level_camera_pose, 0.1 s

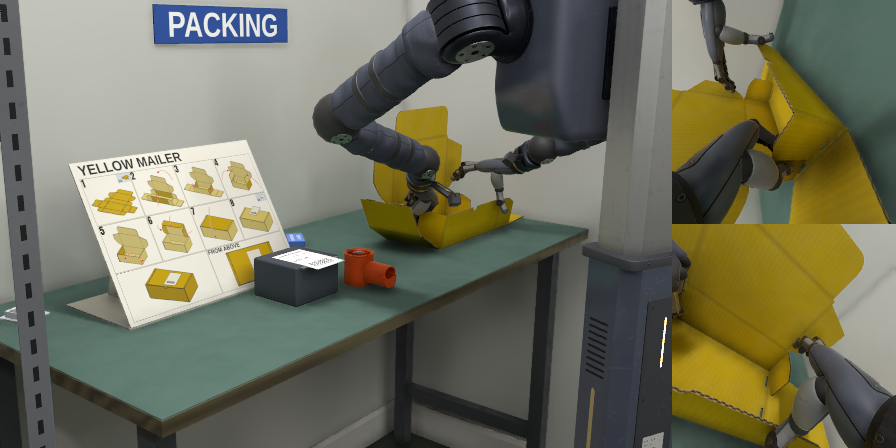R 360 408 1987, -26 93 26, -66 -37 66, 96, tips 15 -36 106, 21 130 107, 4 130 109, -13 131 104, -31 125 83. L 176 445 1844, -44 84 32, -60 -2 -80, 0, tips 15 -41 123, 24 -53 126, 9 -52 124, -10 -43 56, -22 -42 51. Base. Camera 486, 0 23 97, 100 0 0
R590602747474593526434463566096t500500500i500500500m500500500r500500500l500500500 L544611711456584532440498420000t500500500i500500500m500500500r500500500l500500500 B500500500

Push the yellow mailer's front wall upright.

R589602747l501500500 L544613711457585530440497420000t504462477i493526485m496513493l501501501
